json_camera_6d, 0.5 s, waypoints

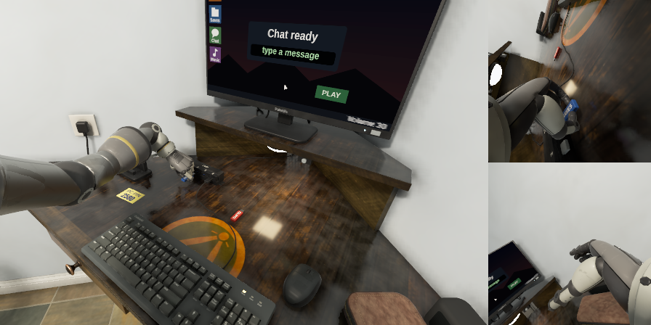R 129 150 89, 7 -45 89, 99 -11 -13, 81, tips 13 -10 103, 18 89 104, 3 90 105, -11 90 102, -24 88 86. L -205 60 839, 15 66 74, -83 -33 45, 6, tips 14 -25 91, 15 -51 93, 5 -37 54, -8 -33 49, -18 -33 44. Camera 1265, 6 -86 -50
{"right": {"position": [0.129, 0.150, 0.089], "rotation": [-0.156, -0.885, -0.438, 0.986, -0.109, -0.129], "gripper": 0.081, "thumb": [0.013, -0.010, 0.103], "index": [0.018, 0.089, 0.104], "middle": [0.003, 0.090, 0.105], "ring": [-0.011, 0.090, 0.102], "little": [-0.024, 0.088, 0.086]}, "left": {"position": [-0.205, 0.060, 0.839], "rotation": [-0.538, 0.681, -0.497, -0.830, -0.325, 0.453], "gripper": 0.006, "thumb": [0.014, -0.025, 0.091], "index": [0.015, -0.051, 0.093], "middle": [0.005, -0.037, 0.054], "ring": [-0.008, -0.033, 0.049], "little": [-0.018, -0.033, 0.044]}}

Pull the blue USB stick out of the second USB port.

{"right": {"position": [0.129, 0.150, 0.089], "rotation": [-0.156, -0.885, -0.438, 0.986, -0.109, -0.129], "gripper": 0.081, "thumb": [0.013, -0.010, 0.103], "index": [0.018, 0.089, 0.104], "middle": [0.003, 0.090, 0.105], "ring": [-0.011, 0.090, 0.102], "little": [-0.024, 0.088, 0.086]}, "left": {"position": [-0.208, 0.064, 0.832], "rotation": [-0.538, 0.680, -0.498, -0.830, -0.325, 0.453], "gripper": 0.000, "thumb": [0.017, -0.049, 0.075], "index": [0.021, -0.027, 0.072], "middle": [0.005, -0.037, 0.054], "ring": [-0.008, -0.035, 0.047], "little": [-0.018, -0.034, 0.044]}}
